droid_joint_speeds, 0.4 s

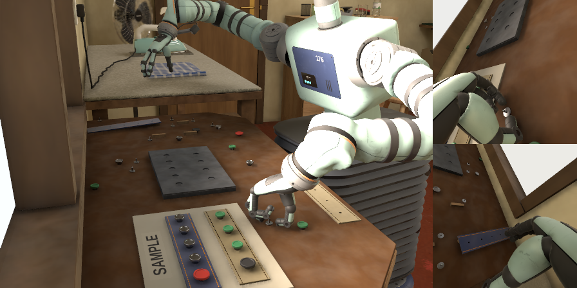R joints 77 103 -44 121 114 -68 39, 521 -295 164, 0 0 -100, 91 42 0, 81, tips 13 -10 103, 18 89 104, 3 90 105. L joints 36 78 -11 86 127 -80 -25, 556 419 10, 0 1 -100, -61 79 1, 11, tips 15 -23 90, 15 -56 92, 5 -37 63. Torso joints 103. Base. Camera 926 990 406, -40 -85 -34, -91 42 0

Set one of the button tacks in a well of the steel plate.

[0.00, 0.00, 0.00, 0.00, 0.00, 0.00, 0.00, 0.00, 0.000, 0.000, 0.000, 0.000, 0.000, 0.000, 0.000, 0.000, 0.000, 0.01, -0.01, -0.01, 0.00, -0.01, 0.00, 0.00, 0.98, 0.001, -0.013, 0.000, 0.002, 0.021, 0.000, 0.000, 0.000, 0.000, 0.000, 0.000, 0.000, 0.000]
